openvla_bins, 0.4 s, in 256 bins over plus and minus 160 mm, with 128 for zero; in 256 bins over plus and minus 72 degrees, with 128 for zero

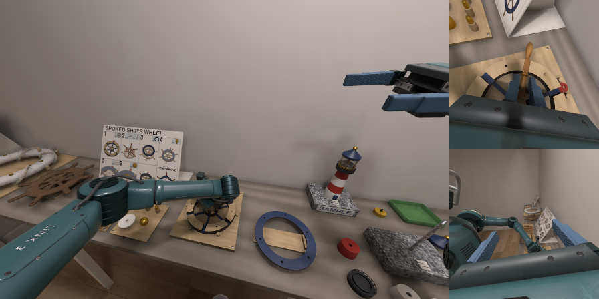R 238 -98 244, -98 -3 18, 16 -61 78, 110. L -86 208 614, -47 44 76, 67 -38 64, 20. Base. Camera 525, 0 -86 -51

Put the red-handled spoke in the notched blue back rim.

128 128 128 128 128 128 255 92 104 109 128 138 134 53 128 128 128
